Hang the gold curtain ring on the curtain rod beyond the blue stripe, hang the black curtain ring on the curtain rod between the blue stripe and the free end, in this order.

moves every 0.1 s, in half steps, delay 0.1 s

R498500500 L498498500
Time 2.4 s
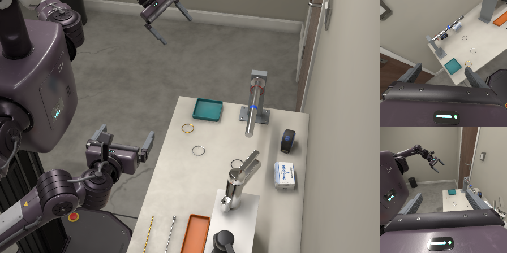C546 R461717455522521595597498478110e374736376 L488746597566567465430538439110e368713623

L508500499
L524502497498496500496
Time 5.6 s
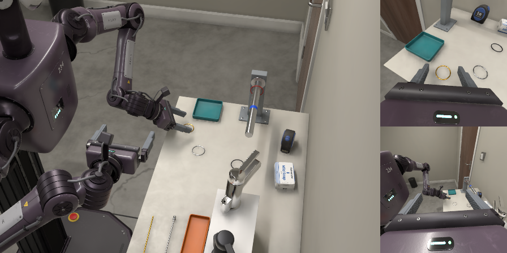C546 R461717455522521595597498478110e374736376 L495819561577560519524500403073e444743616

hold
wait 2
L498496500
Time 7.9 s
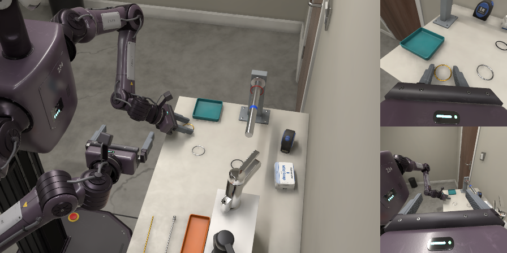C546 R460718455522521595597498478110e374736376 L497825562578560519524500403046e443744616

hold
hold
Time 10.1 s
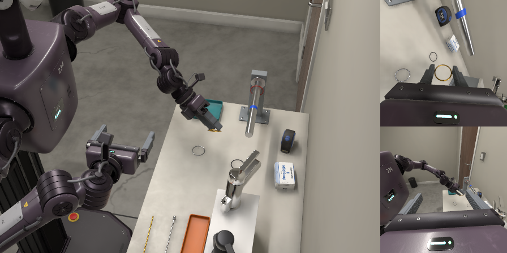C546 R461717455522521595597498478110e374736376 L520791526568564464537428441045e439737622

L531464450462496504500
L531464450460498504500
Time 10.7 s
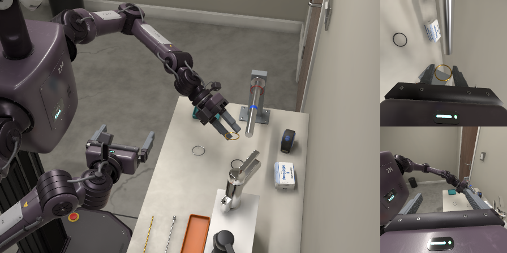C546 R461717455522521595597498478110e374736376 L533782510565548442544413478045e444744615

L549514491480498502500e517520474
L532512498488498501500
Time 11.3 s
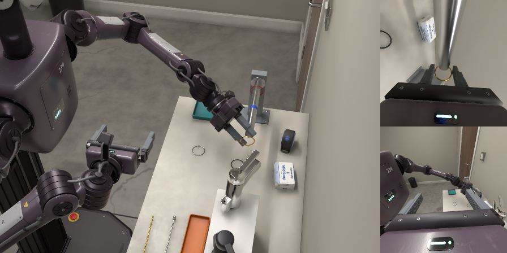C546 R461717455522521595597498478110e374736376 L543785508565541436546412490045e448749609

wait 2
L502498514
L505498528
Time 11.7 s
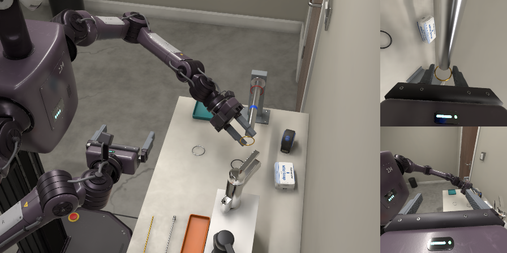C546 R461717455522521595597498478110e374736376 L543785508565541437546412490045e448749609

L508498537
L509498541
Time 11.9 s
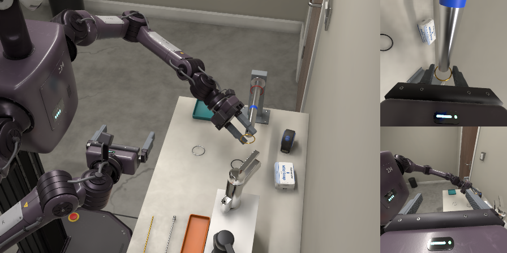C546 R461717455522521595597498478110e374736376 L544785511565541437546412490045e447748611

L509498547
L508498553
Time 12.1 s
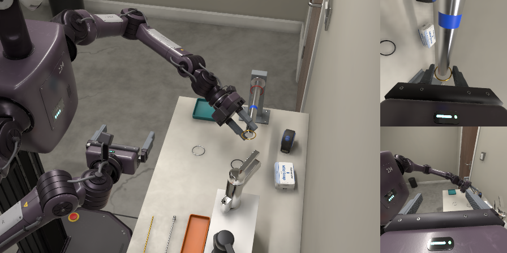C546 R461717455522521595597498478110e374736376 L545785515565541437546412490045e446747613

L511498563
L514498573
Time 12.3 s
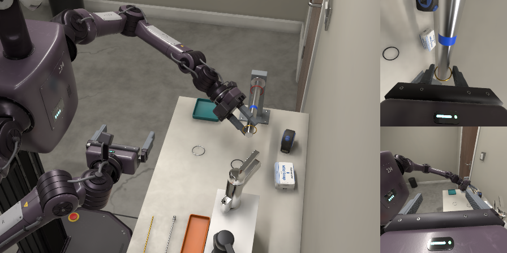C546 R461717455522521595597498478110e374736376 L546785521565541437546412490045e444745615

L514500575
L514500575
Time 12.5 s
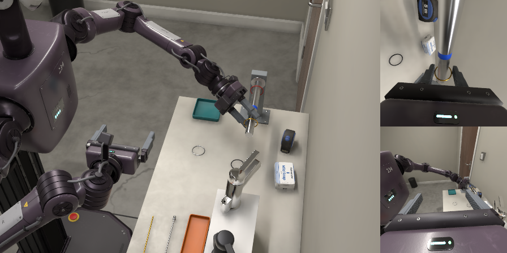C546 R461717455522521595597498478110e374736376 L548785527565541437546412490045e442742617

L514498575
L514498573
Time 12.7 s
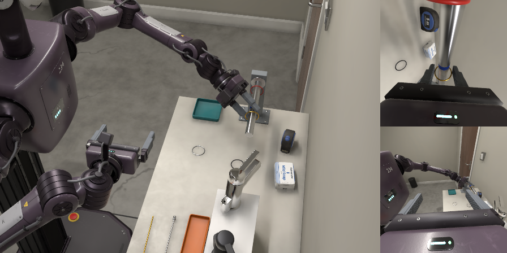C546 R461717455522521595597498478110e374736376 L550785537565541437546412490045e440740619

L513500567
L510504557
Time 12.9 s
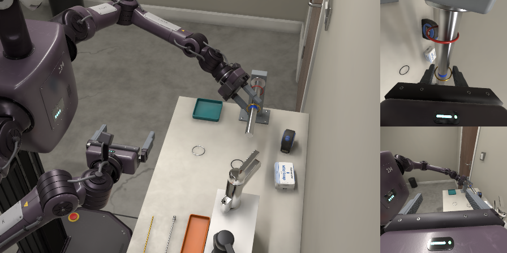C546 R461717455522521595597498478110e374736376 L552785545565541436546412490045e439738621

L506504540
L503504524500500500527
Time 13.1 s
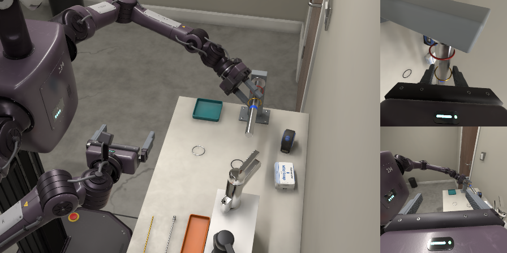C546 R461717455522521595597498478110e374736376 L553785552565541436546412490045e438737622

hold
L498500502
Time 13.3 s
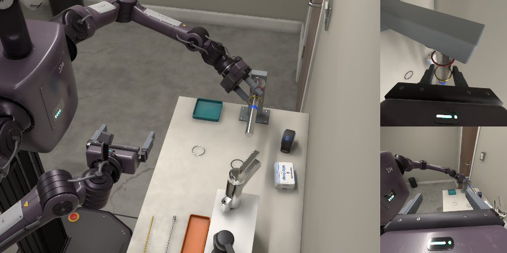C546 R461717455522521595597498478110e374736376 L554786555565541436546412490045e438737622

hold
hold
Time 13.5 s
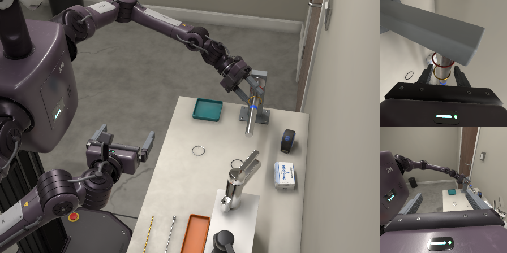C546 R461717455522521595597498478110e374736376 L554786555565541436546412490060e438737622

hold
hold
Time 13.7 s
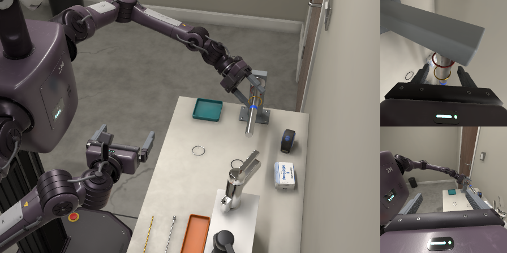C546 R461717455522521595597498478110e374736376 L554786555565541436546412490072e438737622

hold
hold
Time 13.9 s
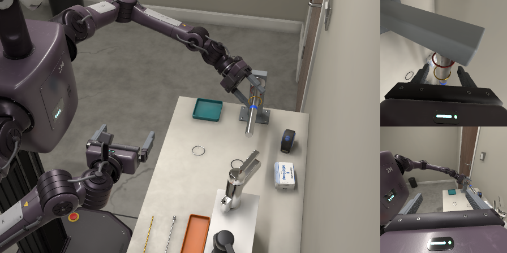C546 R461717455522521595597498478110e374736376 L554786555565541436546412490072e438737622

hold
hold
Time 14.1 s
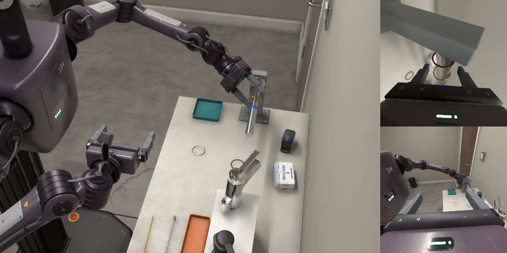C546 R461717455522521595597498478110e374736376 L554786555565541436546412490072e438737622

hold
hold
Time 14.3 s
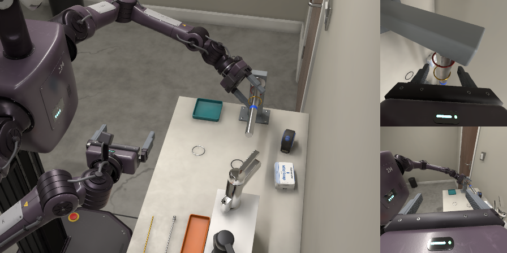C546 R461717455522521595597498478110e374736376 L554786555565541436546412490072e438737622

hold
L484490504
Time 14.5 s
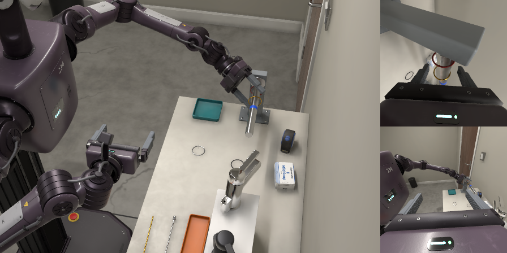C546 R461717455522521595597498478110e374736376 L554786555565541436546412490072e438737622

L468482505
L452480503508504495500
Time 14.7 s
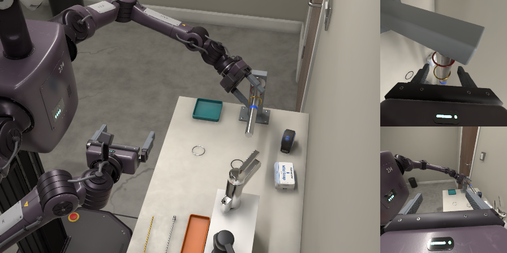C546 R461718455522521595597498478110e374736376 L553785555565541436546412490072e437736623

L445486496515506492500
L460502482523508489500
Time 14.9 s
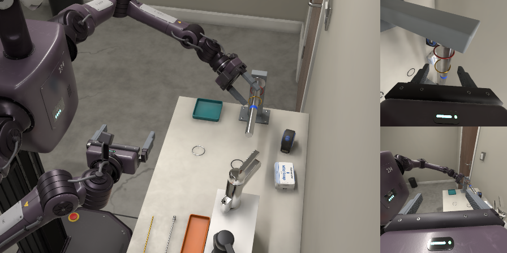C546 R461717455522521595597498478110e374736376 L548783556565542437545411487072e434731626

L479518472531512485500
L488524467532514484500
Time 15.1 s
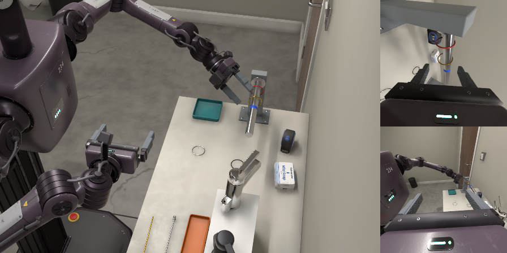C546 R460717455522521595598498478110e374736376 L544783555565544438542411481072e432728627

L488526467532514484500
L486524467532512484500
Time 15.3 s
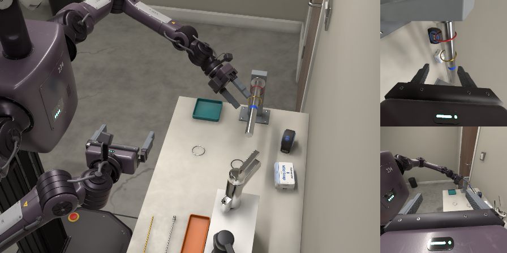C546 R461717455522521595597498478110e374736376 L542786551565548441534412465072e433730626

L486524467532512484500
L487524471532512484500
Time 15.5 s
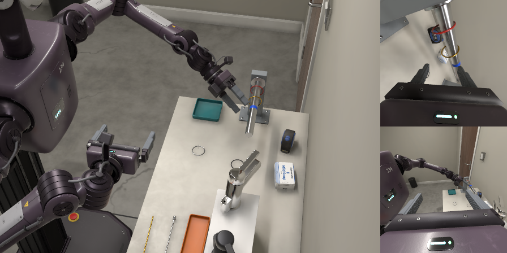C546 R461717455522521595597498478110e374736376 L541789547565552444526416453072e434732625

L487524469532512482500
L489524469532512482500
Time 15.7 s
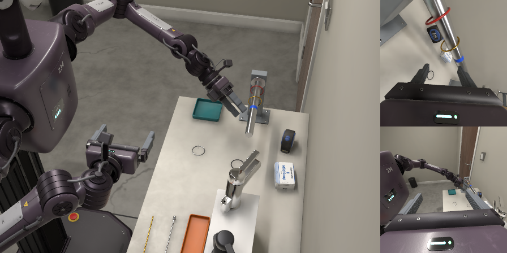C546 R461717455522521595597498478110e374736376 L540792544565555448519421442072e435734624

L489524469532512484500
L489522469532512484500
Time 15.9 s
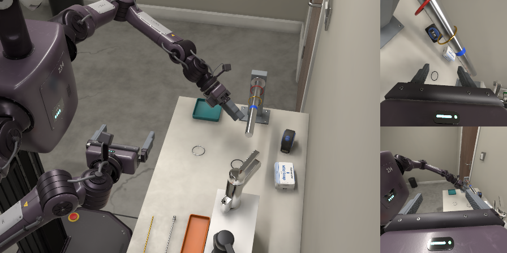C546 R461717455522521595597498478110e374736376 L538795540567556452511428431072e437736623

L489522469532512484500e520520482
L489522469532512484500e522516481
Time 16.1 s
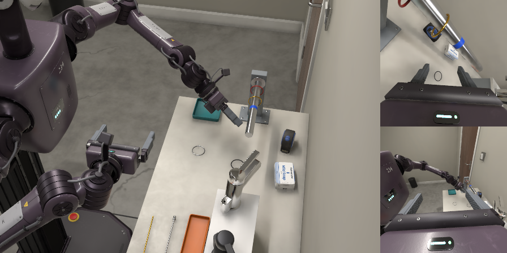C546 R461717455522521595597498478110e374736376 L537798537568558456503437422072e439739621

L489522469532512484500e520522480
L489524471532512484500
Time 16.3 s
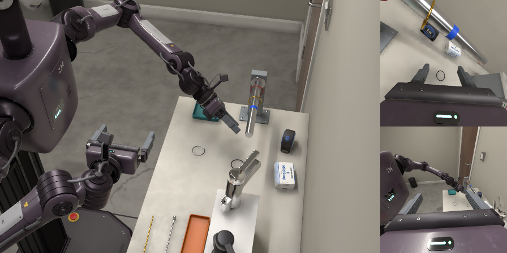C546 R461717455522521595597498478110e374736376 L536800533570560460496448415072e441740619

L489524471532512484500
L489522471532512484500
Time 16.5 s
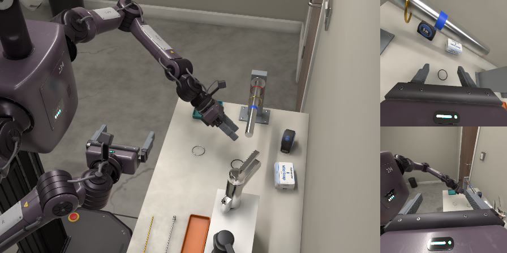C546 R461717455522521595597498478110e374736376 L535803530571560464489459409072e443743617

L489522469532512484500
L491524469532514482500
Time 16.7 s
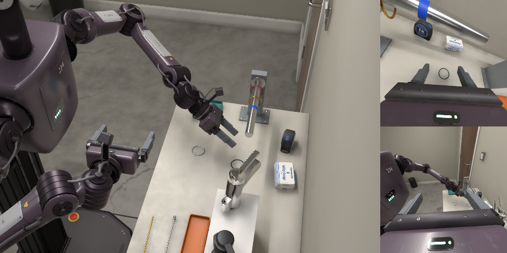C546 R461717455522521595597498478110e374736376 L534806526573560468482472406072e444746614

L493528471531512485500
L505540475525508487500
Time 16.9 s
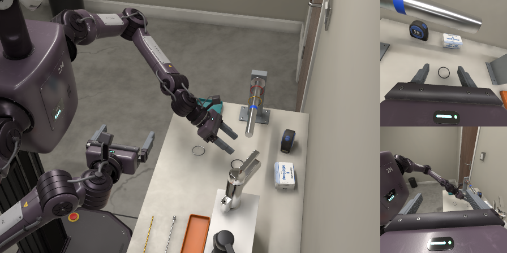C546 R461717455522521595597498478110e374736376 L533809523576559472476486404072e446748611

L518550480515506492500
L517542488508504495500
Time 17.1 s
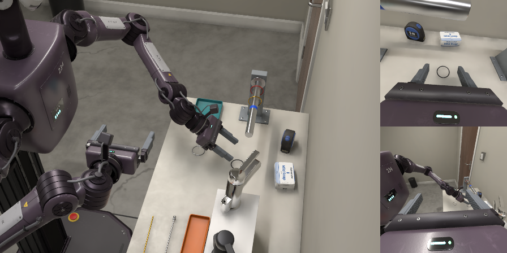C546 R460717455522521595597498478110e374736376 L534813520577558475472496404072e449751607

L511526495
hold
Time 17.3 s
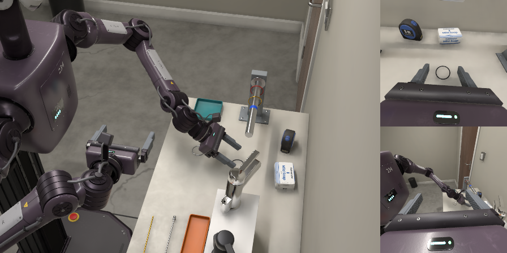C546 R461718455522521595597498478110e374736376 L536818518578558476470500404072e450754604

L498502500
hold
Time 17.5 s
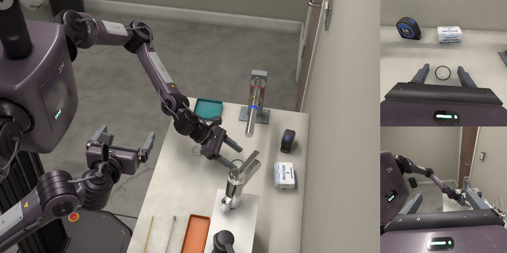C546 R461717455522521595597498478110e374736376 L537820518578557476470500405072e450755603

hold
hold
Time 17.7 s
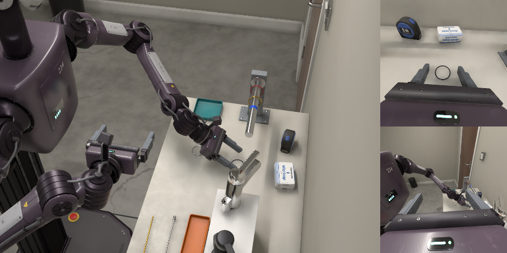C546 R460717455522521595597498478110e374736376 L537820518578557476470500405072e450755603

hold
L502506502500500500494
L504514502
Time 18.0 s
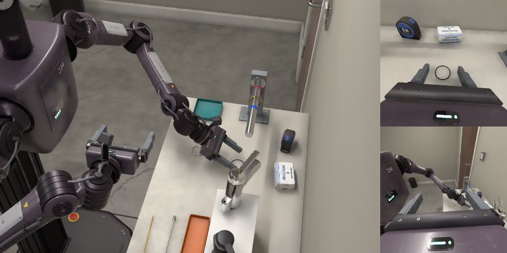C546 R461718455522521595597498478110e374736376 L537820518578557476470500405072e450755603

L506518499
L504516498
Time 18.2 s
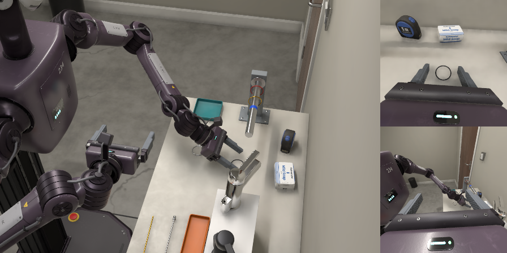C546 R461717455522521595597498478110e374736376 L538822518578558476470500404072e451755602

L502512500500500500496
L500508502
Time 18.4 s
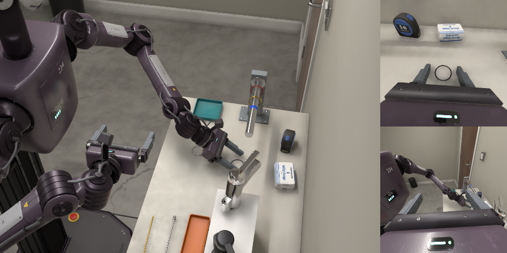C546 R461717455522521595597498478110e374736376 L539824517578557476470500405066e451756601

hold
L498500500
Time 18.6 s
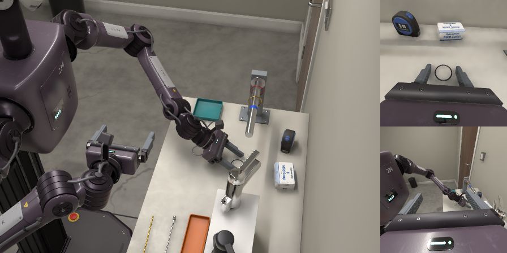C546 R461717455522521595597498478110e374736376 L539825517578558476470500404062e451757601

L498500500500500500494
hold
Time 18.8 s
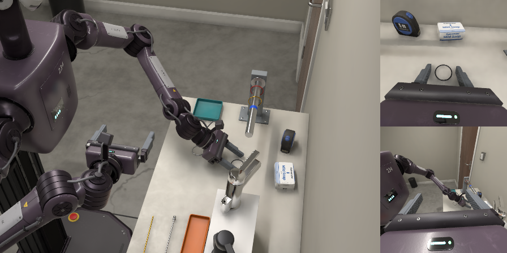C546 R460717455522521595597498478110e374736376 L539825517578557476470500404062e451757601

L500500502500500500494
hold
